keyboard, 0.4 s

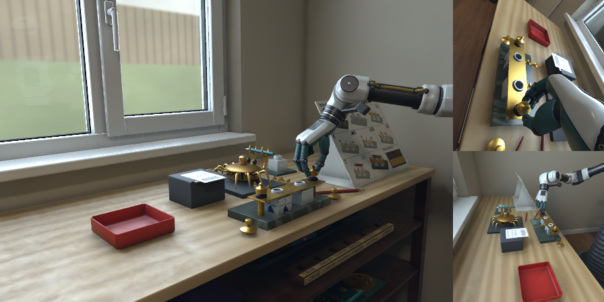R 228 226 943, 0 100 1, -96 0 -29, 14, tips 10 33 123, 23 65 126, 6 60 123, -10 43 56, -22 42 51. Base. Camera 317, 0 18 98, 100 2 0

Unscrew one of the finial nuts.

> r4 x14 thumb 2 3 -1 index 0 -4 -2 middle 0 -2 0
